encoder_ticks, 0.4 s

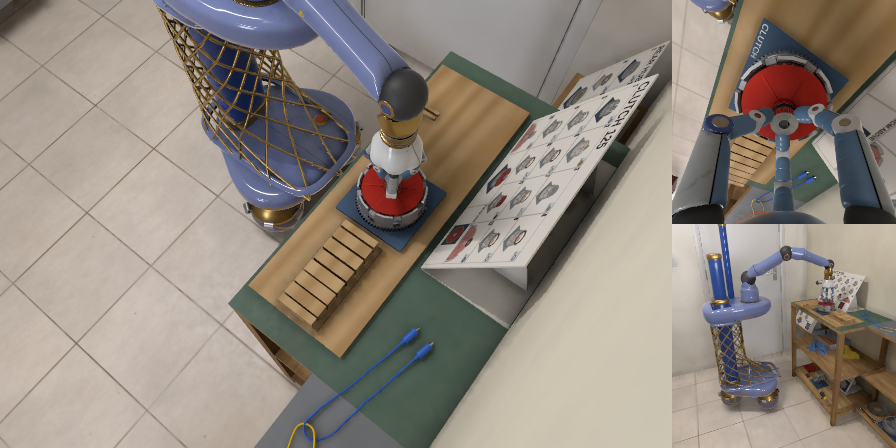R joints 41 55 35 65 -31 69 -8, 602 -228 927, -1 -1 -100, 100 2 -1, 25, tips 0 -21 145, 20 10 145, -16 8 144. Torso joints 538. Base. Camera 870 -659 1838, -29 29 -91, 78 63 -5
2510,2672,2449,2793,1697,2832,1962,25,0,-21,145,20,10,145,-16,8,144,538,0,0,2048

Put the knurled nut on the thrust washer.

2459,2642,2338,2802,1795,2803,2477,11,-2,-4,137,4,-1,136,0,-4,134,539,0,0,2048
